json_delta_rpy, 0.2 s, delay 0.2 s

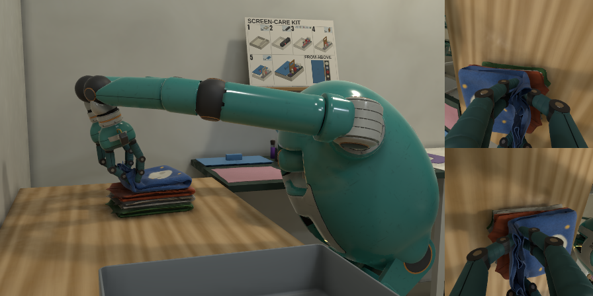R 585 -167 106, -35 -1 -94, -93 -14 35, 2, tips 0 -12 146, 12 7 148, -12 8 148. L 567 -44 104, -33 -8 -94, 93 13 -33, 0, tips 0 10 146, 12 -7 149, -12 -7 148. Base. Camera 667 1210 357, -26 -96 -14, -97 26 0

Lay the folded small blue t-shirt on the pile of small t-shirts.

{"right": {"grip": 0.15, "thumb": {"thumb_x": 0.0, "thumb_y": -25.0, "thumb_z": 6.0}, "index": {"index_x": 0.0, "index_y": 26.4, "index_z": 4.6}, "middle": {"middle_x": 0.0, "middle_y": 25.2, "middle_z": 4.8}}, "left": {"grip": 0.15, "thumb": {"thumb_x": 0.0, "thumb_y": 24.5, "thumb_z": 5.9}, "index": {"index_x": 0.0, "index_y": -27.2, "index_z": 5.4}, "middle": {"middle_x": 0.0, "middle_y": -24.5, "middle_z": 4.9}}}
